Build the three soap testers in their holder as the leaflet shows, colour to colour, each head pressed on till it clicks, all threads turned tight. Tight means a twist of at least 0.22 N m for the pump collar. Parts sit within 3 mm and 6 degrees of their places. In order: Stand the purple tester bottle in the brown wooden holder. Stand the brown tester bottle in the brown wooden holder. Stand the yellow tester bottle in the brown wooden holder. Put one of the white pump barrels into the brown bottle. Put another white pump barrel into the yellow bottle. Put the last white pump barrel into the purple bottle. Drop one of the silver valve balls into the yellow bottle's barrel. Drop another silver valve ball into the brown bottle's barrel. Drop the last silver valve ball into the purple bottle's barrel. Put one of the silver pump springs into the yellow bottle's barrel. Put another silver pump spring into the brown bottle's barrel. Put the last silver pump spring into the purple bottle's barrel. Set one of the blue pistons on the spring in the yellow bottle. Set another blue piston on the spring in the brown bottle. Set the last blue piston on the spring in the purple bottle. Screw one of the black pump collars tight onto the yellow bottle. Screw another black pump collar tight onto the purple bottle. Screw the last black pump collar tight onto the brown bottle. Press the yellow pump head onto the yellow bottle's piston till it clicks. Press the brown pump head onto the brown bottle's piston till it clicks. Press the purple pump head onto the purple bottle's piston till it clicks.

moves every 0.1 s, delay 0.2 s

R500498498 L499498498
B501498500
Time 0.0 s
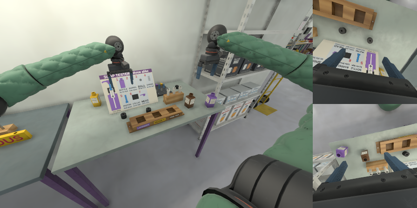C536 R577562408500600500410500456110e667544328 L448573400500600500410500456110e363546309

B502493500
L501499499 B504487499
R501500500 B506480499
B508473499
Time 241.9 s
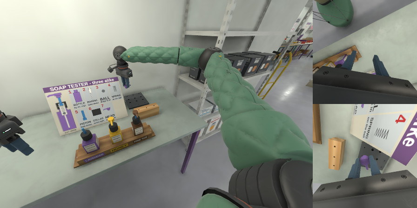C536 R446585419498600505421495562026e571530388 L388586298501600500402501520050e312545199

R492491437495539499500
R490492438495538498500e482485498
R487493438496538497500
R485494437497539497500
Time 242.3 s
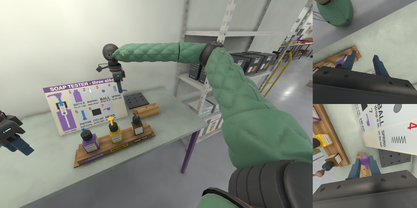C536 R443580394500600499465501594026e570525387 L388586299500600500402501520050e312545199

R484496438497539497500
R484497440497538496500
R481498440497538495500e464482495
R479500440497538495500e460480493
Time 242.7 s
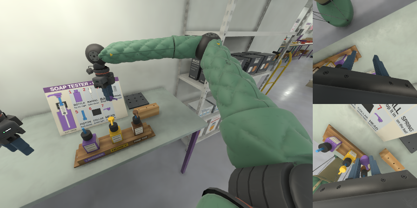C536 R437579368503600494521505598026e562517385 L388586299500600500402501520050e312545199

R477502440498538495500e457481491
R478505443498536495500e456485490
R479507451498532495500
R482509461499526495500
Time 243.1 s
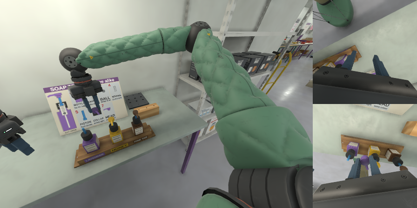C536 R427580343506599488570504572026e547507382 L388587299500600500402501520050e312545200

R489512475499517497500
R496512487500508499500
R501507496500503500500
hold
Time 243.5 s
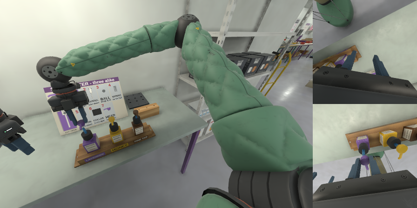C536 R421584329508599485589500547026e534502378 L388587299501600500402501520050e313545200

hold
hold
hold
R501499500
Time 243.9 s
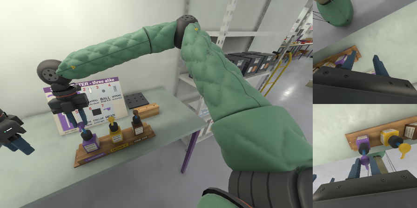C536 R420586328508598484590500544026e532503378 L388586299500600500402500520050e312545200

hold
hold
hold
hold
hold
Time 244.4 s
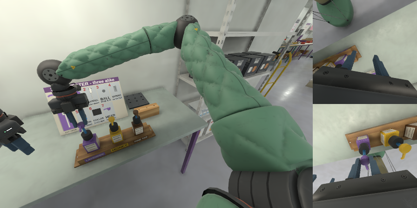C536 R420586328508598485590500544026e532503378 L388586299500600500402500520050e312545200

R501502499
R500505500499500500500
R501507500
R501508500
R502508499
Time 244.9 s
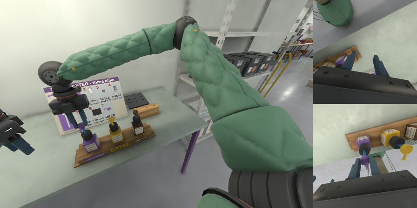C536 R420588328508598484590500544026e532503378 L388586299500600500402500520050e312545200

R502510499
R502512499
R502514499
R502514500
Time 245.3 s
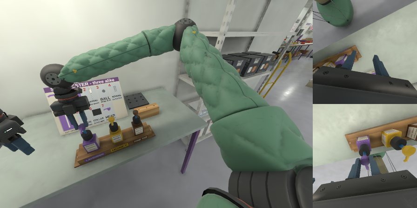C536 R420589328508598484590500544026e531505379 L388586299500600500402500520050e312545200

hold
hold
hold
R503505499
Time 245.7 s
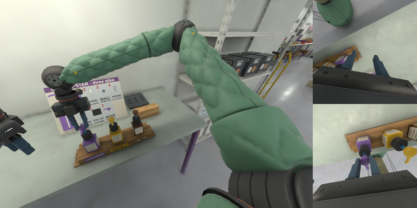C536 R419591329508598483590500544026e531506380 L388587299500600500402500520050e312546201

R503501499
R502496499
R502493499
R502493498
hold
R502497499
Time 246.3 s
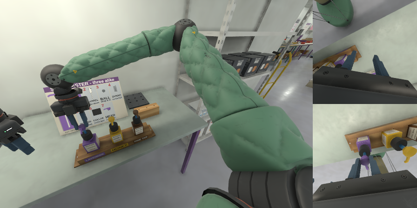C536 R420589328508598483590500544026e531505379 L388586299501600500402501520050e312545200

R502498500
hold
hold
hold
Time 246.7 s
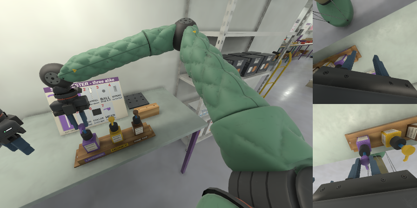C536 R420589328508598484590500544026e532505379 L388586299500600500402500520050e312545200

R501501499
R501503499
R502503500
R502500500500500500512
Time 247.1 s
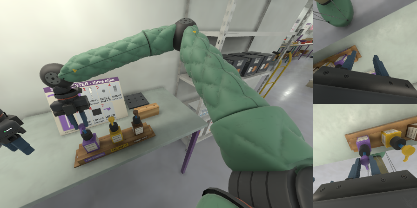C536 R420589328508598484590500544026e532505379 L388586299500600500402500520050e312545200

hold
hold
hold
hold
